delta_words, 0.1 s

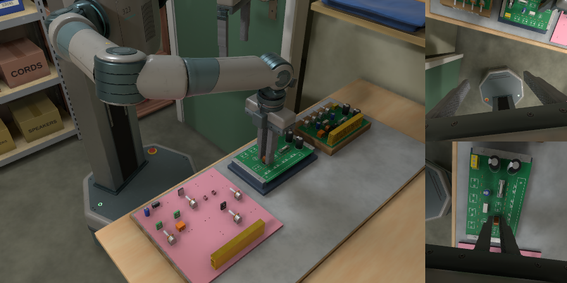R 128 682 761, 0 100 0, 64 0 -77, 17. L 52 488 1034, 0 100 0, -47 0 -88, 128. Base. Camera 753, -2 64 77, 100 2 0

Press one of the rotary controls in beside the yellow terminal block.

R left 1 up 19 near 2 cw 2 L down 1 B500500500
